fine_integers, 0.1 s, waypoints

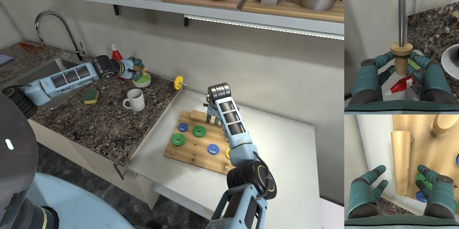R 670 -175 100, 39 2 -92, -92 -2 -39, 63, tips 19 -40 131, 19 40 131, -19 40 131, -19 -40 131. L 709 224 245, 84 -12 -53, -53 7 -85, 17, tips 19 16 131, 19 -17 131, -19 -20 131, -19 19 131. Base. Camera 92 -195 705, 63 26 -74, 35 -94 -3
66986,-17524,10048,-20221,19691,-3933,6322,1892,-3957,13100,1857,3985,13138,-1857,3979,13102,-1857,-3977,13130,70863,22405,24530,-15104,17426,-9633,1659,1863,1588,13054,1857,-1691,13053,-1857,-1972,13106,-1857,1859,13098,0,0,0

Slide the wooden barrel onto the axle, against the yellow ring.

67512,-17587,8950,-20219,19674,-3980,6349,1890,-3964,13102,1857,3999,13135,-1857,3976,13099,-1857,-4036,13126,70854,22403,24537,-15148,17451,-9641,237,1864,-1241,11546,1857,2663,9688,-1857,2706,9521,-1857,-2626,9868,-56,30,0
